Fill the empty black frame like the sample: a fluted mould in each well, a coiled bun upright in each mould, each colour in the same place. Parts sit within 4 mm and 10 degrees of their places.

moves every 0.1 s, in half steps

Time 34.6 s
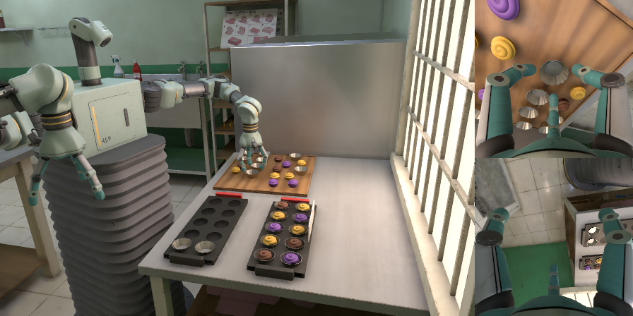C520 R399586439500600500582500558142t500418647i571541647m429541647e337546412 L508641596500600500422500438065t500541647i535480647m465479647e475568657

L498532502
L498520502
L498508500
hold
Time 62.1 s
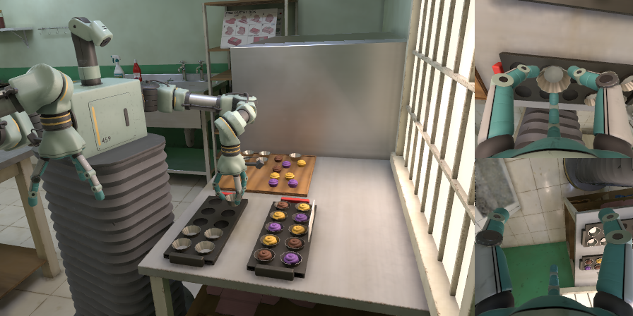C520 R399586439500600500582500558142t500418647i571541647m429541647e337546412 L488634513500600500532500405052t500533647i530483647m469483647e501576581

L439512432
L459516454
L475516474
L490510492
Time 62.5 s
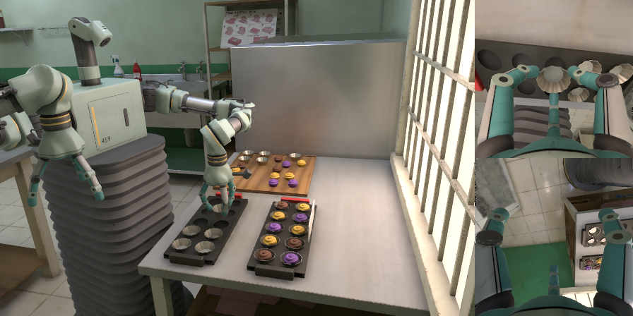C520 R399586439500600500582500558142t500418647i571541647m429541647e337546412 L479637502500600500532500405052t500533647i530483647m469483647e499579570

hold
hold
L500498502
hold
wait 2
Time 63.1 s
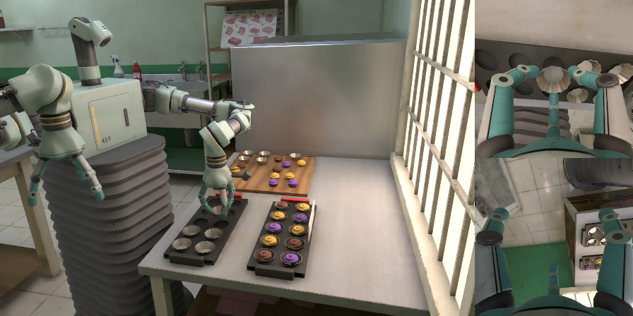C520 R399586439500600500582500558142t500418647i571541647m429541647e337546412 L478638502500600500532500405052t500533647i530483647m469483647e499579569

L499498504
L501498506
hold
hold
hold
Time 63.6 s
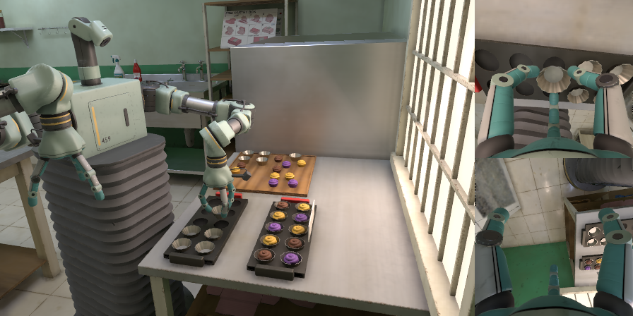C520 R399586439500600500582500558142t500418647i571541647m429541647e337546412 L479638502500600500532500405052t500533647i530483647m469483647e499580570

L500512502
L498528502
L498544502
L498546502
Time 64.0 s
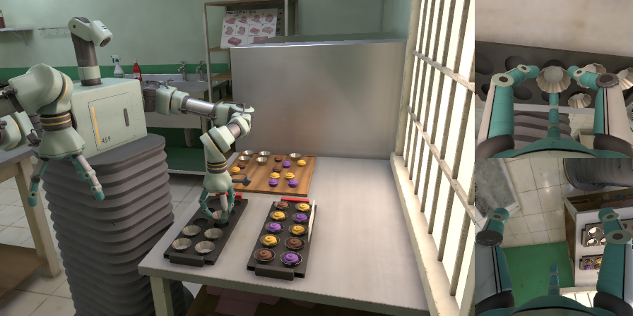C520 R399586439500600500582500558142t500418647i571541647m429541647e337546412 L479643502500600500533500405052t500533647i530483647m469483647e498582570

L500538502
L500524502t500496499i496503499m505502498
L500510502t500499500i499501500m502501500
Lt500501500i501500500m499500500
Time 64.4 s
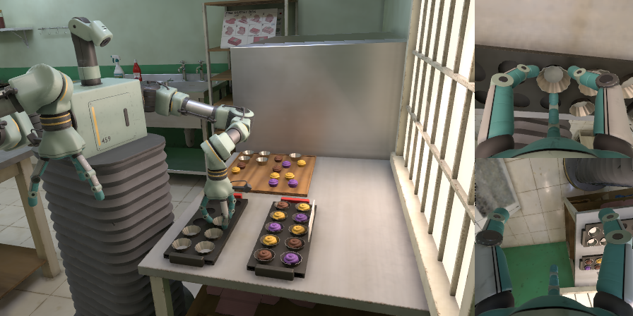C520 R399586439500600500582500558142t500418647i571541647m429541647e337546412 L479648502500600500532500405053t500534647i530483647m469482647e497586570

Lt500502500i502499500m498499500
Lt500504500i503498500m497499500
Lm497498500
Lt500503500m498499500
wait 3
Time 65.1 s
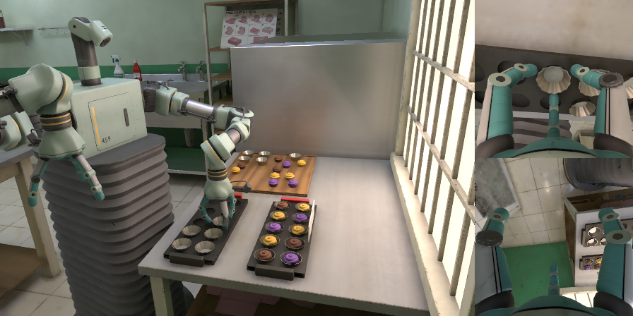C520 R399586439500600500582500558142t500418647i571541647m429541647e337546412 L478648502500600500532500405061t500539647i533481647m466481647e497586570

L499484504
L499470504t500502500i502499500m498499500
L502446509e506474499
L504432517m499499500
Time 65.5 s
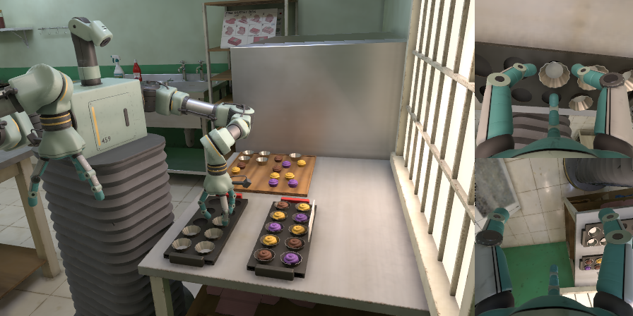C520 R399586439500600500582500558142t500418647i571541647m429541647e337546412 L479642503500600500532500405064t500540647i535480647m465480647e498583570

L516434550
L527448585500498500500
L537470614
L539486623
